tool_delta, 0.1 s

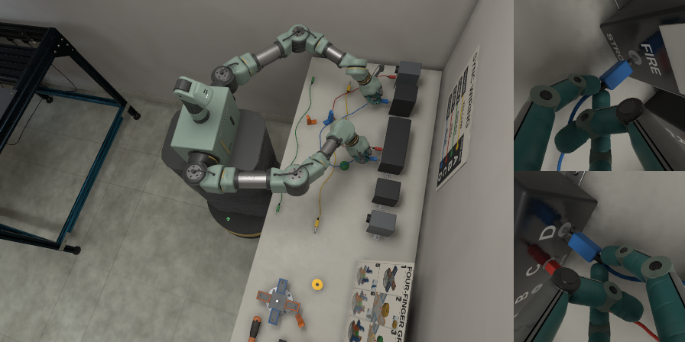R 218 1384 581, 47 87 -14, -83 50 25, 17, tips 0 28 102, 10 5 147, -9 5 146. L 299 1384 859, 47 87 -15, 83 -49 -25, 14, tips 0 -28 101, 8 -3 146, -8 -2 146. Base. Camera 1437, -17 91 37, 98 19 0

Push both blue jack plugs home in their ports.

R500499500500500500484t500500500i486493493m509495496 L500502500500500500506t500500500i479503488m521504488 B500500500
